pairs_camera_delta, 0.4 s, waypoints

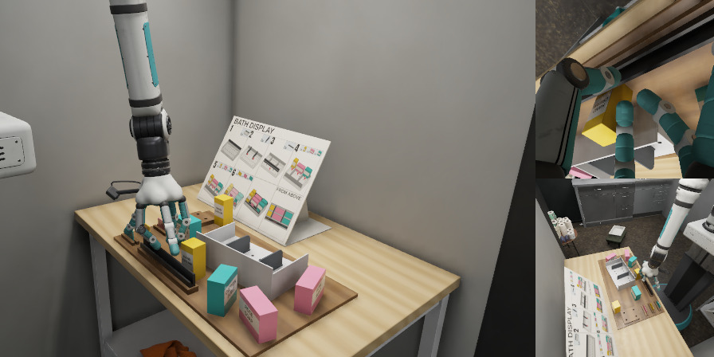R -226 137 931, 8 98 17, 75 -17 64, 24, tips 0 -20 146, 111 -36 131, 12 16 146, -12 16 147, -108 -35 134. Base. Camera 518, 4 -95 -32

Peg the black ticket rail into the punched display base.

position x=-3 y=+42 z=+15 grip=+1 thumb thumb_x=+0 thumb_y=+0 thumb_z=+0 index index_x=+2 index_y=+0 index_z=-2 middle middle_x=+1 middle_y=+0 middle_z=+0 ring ring_x=+0 ring_y=+0 ring_z=+0 little little_x=-5 little_y=-2 little_z=-5 | base forward=+0 left=+0 turn_left=+0.0
